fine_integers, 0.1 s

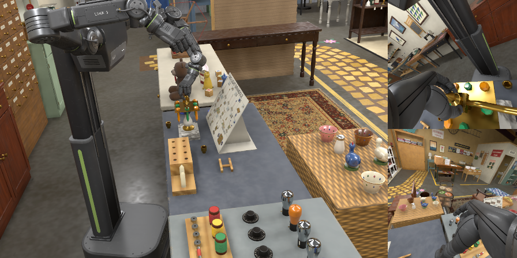R 502 -360 623, 21 44 -87, 90 -44 0, 53, tips 12 -5 104, 12 84 105, 5 37 62, -8 34 55, -18 33 50. L 369 209 219, 0 0 -100, 57 82 0, 24, tips 13 -20 104, 20 -56 105, 5 -57 105, -8 -34 55, -18 -33 50. Base. Camera 762 -1557 961, -18 87 -46, 98 17 -7
50212,-35959,62335,-23804,-14903,-6179,5253,1233,-483,10422,1233,8383,10507,524,3679,6200,-824,3402,5532,-1771,3256,4995,36909,20884,21875,9460,29957,24,2358,1272,-2020,10433,1979,-5568,10525,517,-5708,10495,-779,-3357,5503,-1810,-3332,4983,0,0,0

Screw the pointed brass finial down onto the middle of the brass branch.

50201,-35956,62338,-23800,-14894,-6171,5269,1208,-530,10420,1170,8297,10504,525,3694,6118,-826,3405,5530,-1798,3306,4942,36882,20895,21928,10144,29744,24,2125,1273,-1864,10432,1980,-5379,10527,517,-5310,10494,-778,-3356,5512,-1799,-3334,4992,2,-4,-3
